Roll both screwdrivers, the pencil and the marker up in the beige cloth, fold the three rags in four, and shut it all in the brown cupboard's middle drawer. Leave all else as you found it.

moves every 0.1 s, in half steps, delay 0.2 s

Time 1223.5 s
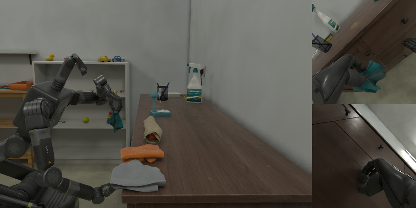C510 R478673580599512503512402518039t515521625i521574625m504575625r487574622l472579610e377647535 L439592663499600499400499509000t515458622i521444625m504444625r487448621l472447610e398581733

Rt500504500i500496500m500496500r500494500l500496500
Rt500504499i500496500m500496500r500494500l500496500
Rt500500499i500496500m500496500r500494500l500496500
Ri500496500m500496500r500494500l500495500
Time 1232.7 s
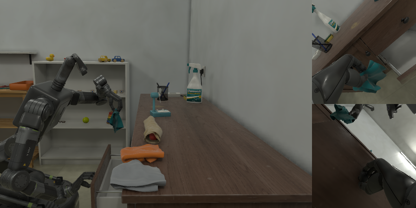C510 R425674579599513502512402518017t514530624i522565625m504558625r487558622l473561610e344642520 L439592663500600500400500509000t515458622i521444625m504444625r487448621l472447610e398581733

R473496501
R473496501
R473494501
R473494501
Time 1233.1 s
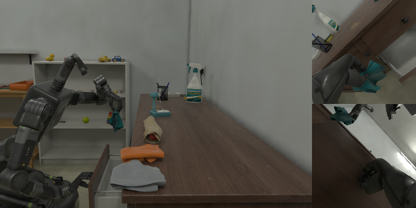C510 R423674578599513502512402518017t514530624i522565625m504558625r487558622l473561610e342642520 L439592663500600500400500509000t515458622i521444625m504444625r487448621l472447610e398581733

R473494501
R473496501
R473496501
R473494501
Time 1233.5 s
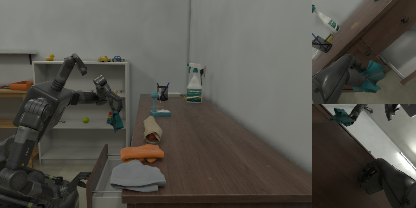C510 R420674578599513502512402518017t514530624i522565625m504558625r487558622l473561610e341641520 L439592663500600500400500509000t515458622i521444625m504444625r487448621l472447610e398581733

R473494501
R473496501
R471496502
R471496502
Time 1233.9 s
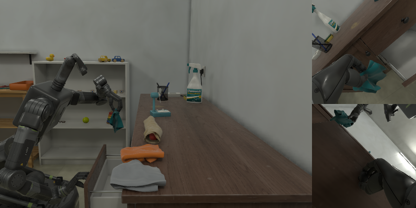C510 R418674578599513502512402518017t514530624i522565625m504558625r487558622l473561610e340641519 L439592663500600500400500509000t515458622i521444625m504444625r487448621l472447610e398581733

R471494502
R473494501
R473496501
R473496501
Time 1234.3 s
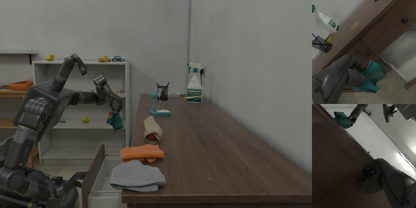C510 R415674578599513502512402518017t514530624i522565625m504558625r487558622l473561610e339640519 L439592663500600500400500509000t515458622i521444625m504444625r487448621l472447610e398581733

R473496501
R473494501
R473494501
R473496501
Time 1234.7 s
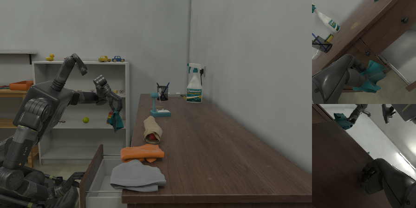C510 R413674578599513502512402518017t514530624i522565625m504558625r487558622l473561610e338640519 L439592663500600500400500509000t515458622i521444625m504444625r487448621l472447610e398581733

R473496501
R473496501
R473496501
R473496501
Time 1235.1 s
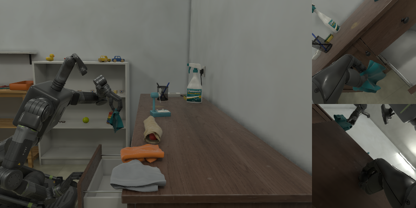C510 R410674578599513502512402518017t514530624i522565625m504558625r487558622l473561610e337639519 L439592663500600500400500509000t515458622i521444625m504444625r487448621l472447610e398581733

R473496501
R471496502
R471496502
R471496502
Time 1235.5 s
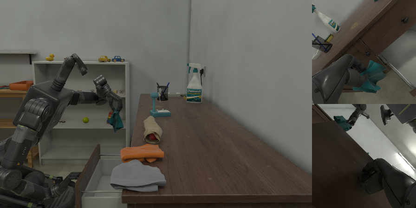C510 R408674578599513502512402518017t514530624i522565625m504558625r487558622l473561610e336639519 L439592663500600500400500509000t515458622i521444625m504444625r487448621l472447610e398581733

R473496501
R473496501
R473496501
R473496501
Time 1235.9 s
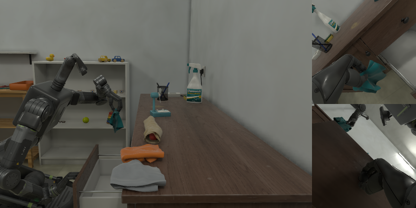C510 R405674578599513502512402518017t514530624i522565625m504558625r487558622l473561610e334639518 L439592663500600500400500509000t515458622i521444625m504444625r487448621l472447610e398581733

R473496501
R471496502
R471496500
R471496500
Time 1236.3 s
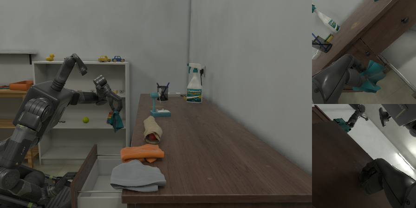C510 R403674578599513502512402518017t514530624i522565625m504558625r487558622l473561610e333638518 L439592663500600500400500509000t515458622i521444625m504444625r487448621l472447610e398581733

R473496501
R473496501
R473496501
R473496501
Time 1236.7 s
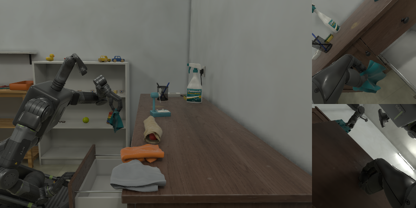C510 R400674578599513502512402518017t514530624i522565625m504558625r487558622l473561610e332638518 L439592663500600500400500509000t515458622i521444625m504444625r487448621l472447610e398581733

R473496501
R473496501
R473496501
R475496501
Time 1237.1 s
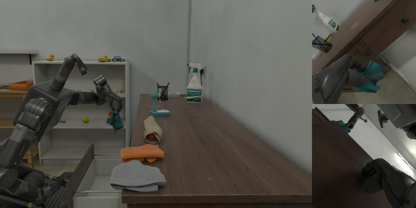C510 R398674578599513502512402518017t514530624i522565625m504558625r487558622l473561610e331637518 L439592663500600500400500509000t515458622i521444625m504444625r487448621l472447610e398581733

R477496500
hold
hold
hold
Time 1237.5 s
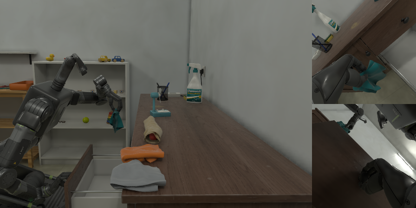C510 R396674578599513502512402518017t514530624i522565625m504558625r487558622l473561610e331637518 L439592663500600500400500509000t515458622i521444625m504444625r487448621l472447610e398581733

R500498500500500500500
hold
hold
R494496500t504528488i498482495m501493497r500497500l500496500
R500498500500500500500
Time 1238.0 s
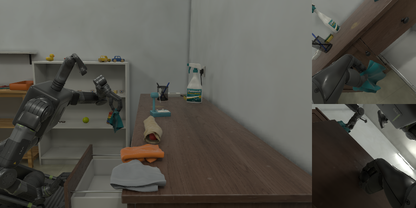C510 R397674578599513502513402518013t514532623i522564624m504556624r487558622l473561610e331637518 L439592663500600500400500509000t515458622i521444625m504444625r487448621l472447610e398581733

hold
hold
hold
Rt504525490i499484495m500495498
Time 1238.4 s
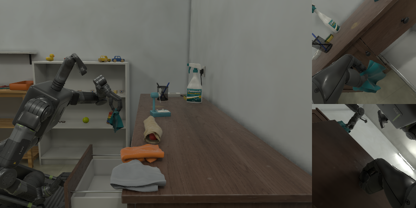C510 R397674578599513502513402518013t513532623i522564625m504556624r487555622l473557610e331637518 L439592663500600500400500509000t515458622i521444625m504444625r487448621l472447610e398581733

Rt502512496i499493498m500498499
Rt500499500i500500501m500500499
Rt500499500i500501500m500501500r500501500l500501500
Rt500499500i500502500m500502500r500503500l500503500
Rt500499500i500503500m500502500r500504500l500504500
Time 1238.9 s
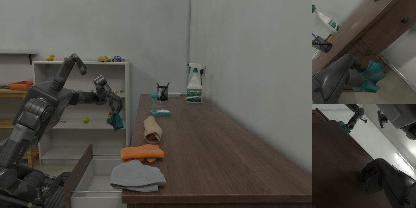C510 R397674578599513502513402518016t513529624i522564625m504557624r487555622l473557610e331637518 L439592663500600500400500509000t515458622i521444625m504444625r487448621l472447610e398581733

Rt500497500i500505501m500504500r500505500l500505500
Rt501490500i500513501m500511500r500512500l499513500
Rt501486501i499521501m500520501r500517500l500519500
Rt501488500i499524500r501514500l500516500
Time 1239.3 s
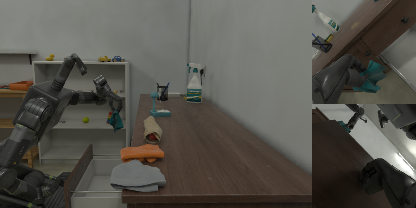C510 R397674578599514502513403518020t513528624i522566624m504560624r487560622l473562610e331637518 L439592663500600500400500509000t515458622i521444625m504444625r487448621l472447610e398581733

Ri499522500r500511500l501511499
Rt501498500i499517499m500504500
Ri499513499
Ri499509499
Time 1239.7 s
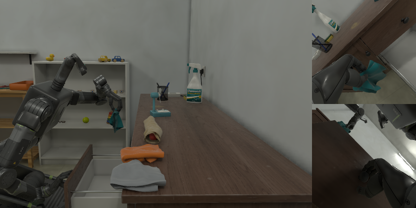C510 R396674578599513502513403518052t514515624i521585625m504579625r487578622l473581609e331637518 L439592663500600500400500509000t515458622i521444625m504444625r487448621l472447610e398581733

Ri500505500
Ri500503500
Ri500502501
Ri501501501
Ri501500501
Ri501499501
Ri501498501
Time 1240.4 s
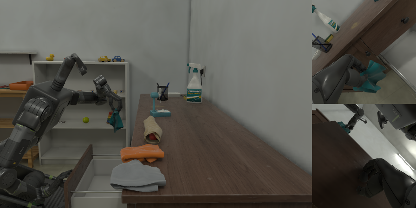C510 R396674578599512502512402518054t515515624i521588626m504580625r487579622l473582609e331637518 L439592663500600500400500509000t515458622i521444625m504444625r487448621l472447610e398581733

Ri501497500
Ri501496500
Ri501496500
Ri501495500
Ri501494500
R504500499i501493500
R495498495501500502500i500493500
R486496487i500493501
R480494474i500498500
R481492462
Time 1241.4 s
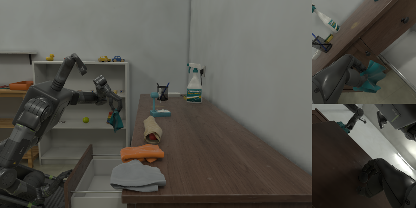C510 R396674577599513502512402518051t515515624i522581625m504580625r487579622l473582609e330636517 L439592663500600500400500509000t515458622i521444625m504444625r487448621l472447610e398581733

R484492452501500502500
R487490448i499499500
R488490445502500501500
R488488443
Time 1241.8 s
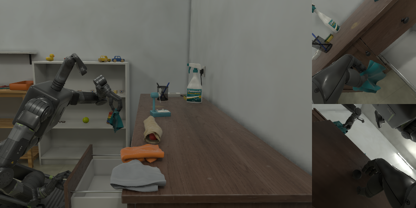C510 R393672570599514503513402517051t515515624i522580625m504580625r487579622l473582609e329632511 L439592663500600500400500509000t515458622i521444625m504444625r487448621l472447610e398581733

R488486443504500499500
R491486446
R492486450504502499500
R492490459
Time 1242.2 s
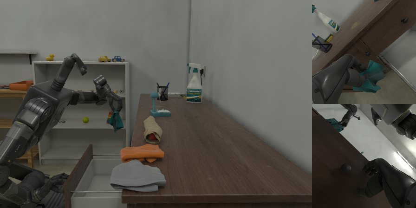C510 R390670558599514503513402515050t515515624i521579625m504580625r487579622l473582609e330627504 L439592663500600500400500509000t515458622i521444625m504444625r487448621l472447610e398581733

R494492471
R497496482
R498496492
hold
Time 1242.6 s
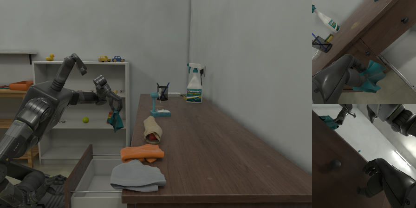C510 R389669552599514503513402514050t515515624i521579625m504580625r487579622l473582609e330624501 L439592663500600500400500509000t515458622i521444625m504444625r487448621l472447610e398581733

hold
hold
L498498494
L497498488e509488495
L495498476501498502500e518478491
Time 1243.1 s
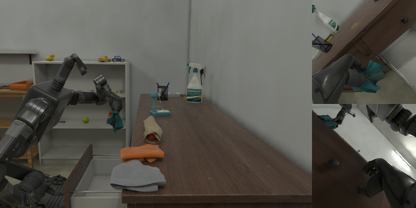C510 R389669551599514503513402514050t515515624i521579625m504580625r487579622l473582609e330624501 L439592663500600500400500508000t515458622i521444625m504444625r487448621l472447610e398581732

L494498464e529470483
L493498454499498502500e537470475
L491502448e542470471
L493500446501498502500e546466466
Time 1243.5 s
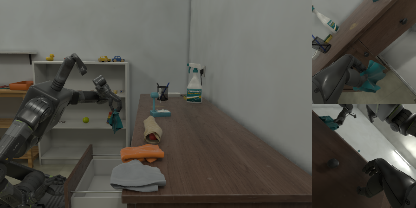C510 R389668551599514503513402514050t515515624i521579625m504580625r487579622l473582609e330624501 L438592658499600500400499508000t515458622i521444625m504444625r487448621l472447610e403577730

L493502446501498502500e545464462
L493500446e540460459
L491502446499498502500e537460460
L490500445499496502500e537458456
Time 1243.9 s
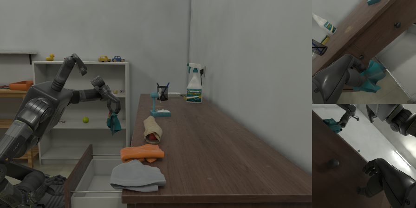C510 R389669551599514503513402514050t515515624i521579625m504580625r487579622l473582609e330624500 L437593646497600500400497506000t515458622i521444625m504444625r487448621l472447610e412570723

L491500446e535458455
L493500446501498502500e534456453
L493502446501498502500e530454452
L493502446e527454451
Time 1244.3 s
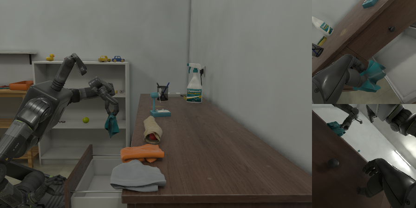C510 R389669551599514503513402514050t515515624i521579625m504580625r487579622l473582609e330624501 L435594636496600500400496504000t515458622i521444625m504444625r487448621l472447610e419561714

L491504448499498502500e521456450
L489514455499498502500e517464458
L489522462499496502500e518480460
L489532468499496502500
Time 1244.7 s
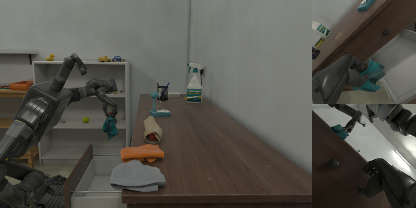C510 R389669551599514503513402514050t515515624i521579625m504580625r487579622l473582609e330624501 L434595626494600500400494503000t515458622i521444625m504444625r487448621l472447610e423553704

L488538472499496504500
L488542474
L487544475501496502500
L487544475501496502500
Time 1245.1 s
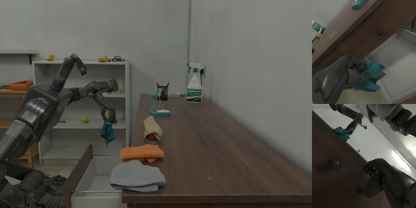C510 R389669551599514503513402514050t515515624i521579625m504580625r487579622l473582609e330624501 L432602620492600500400492501000t515458622i521444625m504444625r487448621l472447610e427554697

L487544477499496504500
L486546481499496504500
L488548487
L487548491501498502500e508526485
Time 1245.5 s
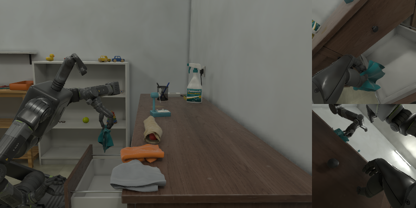C510 R389669551599514503513402514050t515515624i521579625m504580625r487579622l473582609e330624501 L430611615490599499401490498000t515458622i521444625m504444625r487448621l472447610e431560691

L487550498e505526490
L487550499499500502500e503528495
L486552502499500502500
L485550500499500504500
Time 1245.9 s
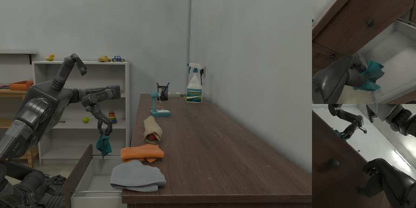C510 R389669551599514503513402514050t515515624i521579625m504580625r487579622l473582609e330624501 L428621614488599500401488497000t515458622i521444625m504444625r487448621l472447610e432565688

L485550500
L488550501
L488550501501500502500
L488552501
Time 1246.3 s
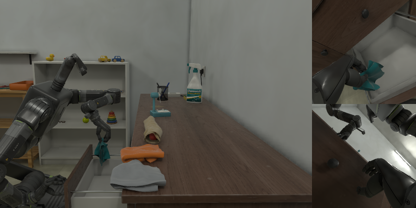C510 R389669551599514503513402514050t515515624i521579625m504580625r487579622l473582609e330624500 L425632613486599499401486497000t515458622i521444625m504444625r487448621l472447610e432572687

L487552499499500502500e499530496
L487552499499500502500
L488550501
L488546501501500502500
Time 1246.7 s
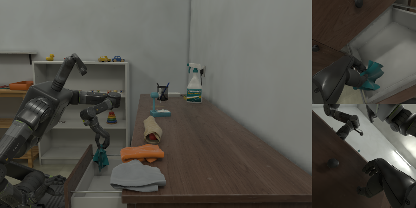C510 R389669551599514503513402514050t515515624i521579625m504580625r487579622l473582609e330624500 L423642613484599499401484497000t515458622i521444625m504444625r487448621l472447610e432579686

L488538501501500502500
L492526500
L494516502
L496508501
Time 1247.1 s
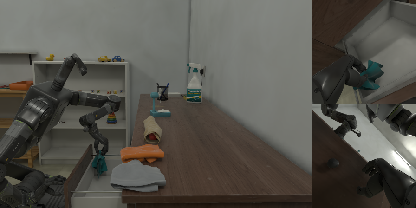C510 R389669551599514503513402514050t515515624i521579625m504580625r487579622l473582609e330624500 L421651613483599500402483497000t515458622i521444625m504444625r487448621l472447610e431584686

hold
hold
hold
hold
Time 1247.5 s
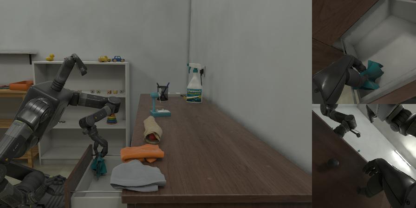C510 R389669551599514503513402514050t515515624i521579625m504580625r487579622l473582609e330624500 L421652613483599500402483497000t515458622i521444625m504444625r487448621l472447610e431585686

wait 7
L502500501499500504500
L504504501498500509500
L507510502498500515500
L509516504500500521500e495498518
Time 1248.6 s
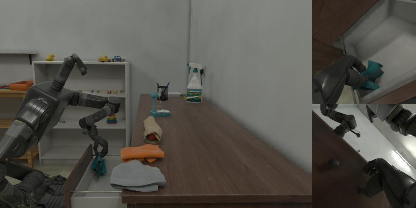C510 R389669551599514503513402514050t515515624i521579625m504580625r487579622l473582609e330624500 L421652613480598499402480497000t515458622i521444625m504444625r487448621l472447610e431585687

L513522502499500527500e493498519
L517524501499500532500
L518528503499500532500
L518526503498502530500
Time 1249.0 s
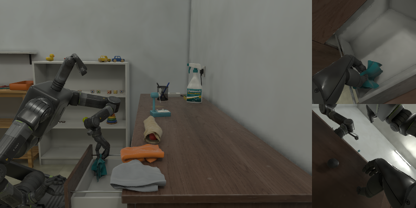C510 R389669551599514503513402514050t515515624i521579625m504580625r487579622l473582609e330624501 L423656613464593499407464497000t515458622i521444625m504444625r487448621l472447610e429586690

L517526501498502523500
L517524501499500517500
L517524501499500511500
L518522503501500510500
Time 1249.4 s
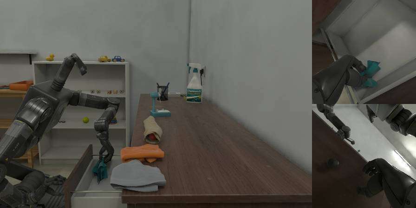C510 R389669551599514503513402514050t515515624i521579625m504580625r487579622l473582609e330624501 L426662614449586499414449498000t515458622i521444625m504444625r487448621l472447610e428588692

L517524501501500510500
L519522501499500511500
L521520500
L523516502499500504500
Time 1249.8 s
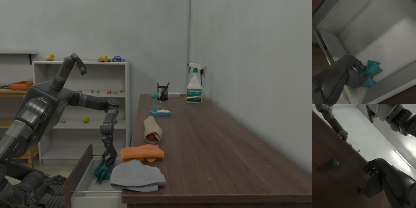C510 R389669551599514503513402514050t515515624i521579625m504580625r487579622l473582609e330624501 L429666614442582499418442498000t515458622i521444625m504444625r487448621l472447610e428591691

L523516502e504502491
L525512501
L527512501
L525510501
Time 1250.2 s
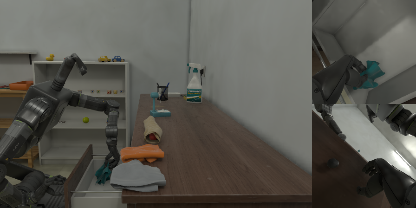C510 R389669551599514503513402514050t515515624i521579625m504580625r487579622l473582609e330624501 L434670614441580499420441499000t515458622i521444625m504444625r487448621l472447610e428592689

L526512503
L526510503
L528510502
L527510501
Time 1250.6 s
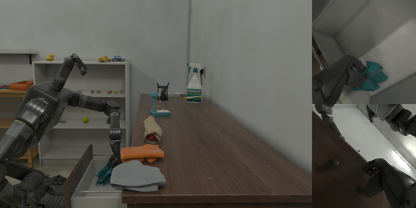C510 R389669551599514503513402514050t515515624i521579625m504580625r487579622l473582609e330624501 L438672614441580499420441499000t515458622i521444625m504444625r487448621l472447610e428593688

L527510501501500496500
L525510501500500494500
L525510501500500492500
L525510501499498490500
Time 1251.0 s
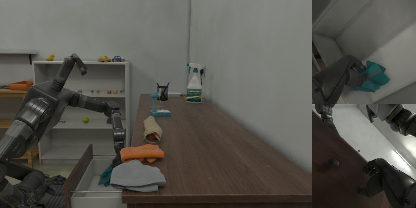C510 R389669551599514503513402514050t515515624i521579625m504580625r487579622l473582609e330624501 L445675614442582499418442499000t515458622i521444625m504444625r487448621l472447610e428594686

L525510501499498490500
L525510501501500489500
L525510501501500489500e504498491
L525508501501500489500
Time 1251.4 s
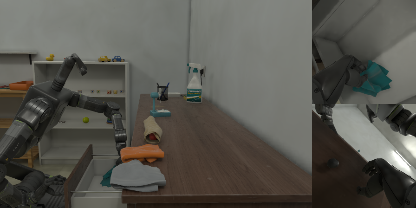C510 R389669551599514503513402514050t515515624i521579625m504580625r487579622l473582609e330624501 L450677614447585498415447498000t515458622i521444625m504444625r487448621l472447610e428595685

L526508503499500490500
L525508501499500490500
L523510502499500488500
L523510502500500485500
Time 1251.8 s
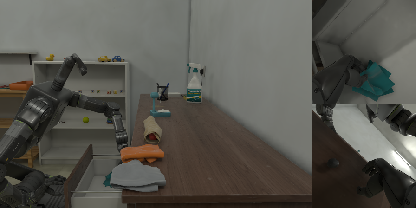C510 R389669551599514503513402514050t515515624i521579625m504580625r487579622l473582609e330624501 L455680615453588499412453498000t515458622i521444625m504444625r487448621l472447610e429595684

L523512502500500485500
L523512502500500485500
L523512502500500485500
L523510502500500485500
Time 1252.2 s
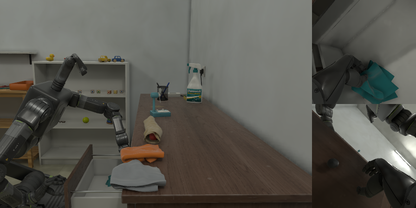C510 R389669551599514503513402514050t515515624i521579625m504580625r487579622l473582609e330624501 L460682614460592499408460498000t515458622i521444625m504444625r487448621l472447610e429596683

L521510500500500485500
L519510501501500487500
L513508501500500492500
L508502500500500494500
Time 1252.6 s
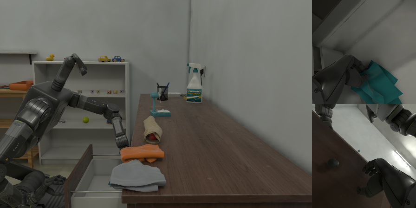C510 R389669551599514503513402514050t515515624i521579625m504580625r487579622l473582609e330624500 L465685615469595499405469498000t515458622i521444625m504444625r487448621l472447610e428598682

L502500501e503496495
hold
Lr500501500
hold
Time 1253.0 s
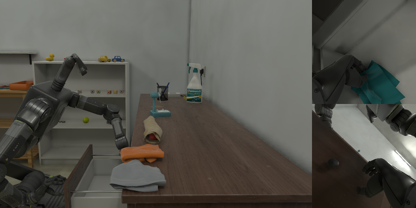C510 R389669551599514503513402514050t515515624i521579625m504580625r487579622l473582609e330624500 L466686615472596500404472498000t515458622i521444625m504444625r487448621l472447610e428598681

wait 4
L499496502
hold
hold
hold
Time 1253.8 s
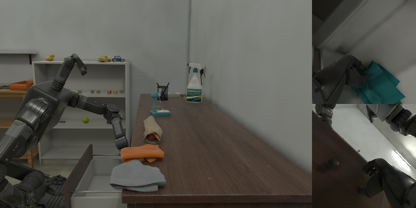C510 R389669551599514503513402514050t515515624i521579625m504580625r487579622l473582609e330624501 L466686615472596499404472498000t515458622i521444625m504444625r487449621l472447610e428598681

L500498500
L502498499500502500500
L504498499499506498500
L504498501499508498500
L506498500499512496500
L506498500499512496500
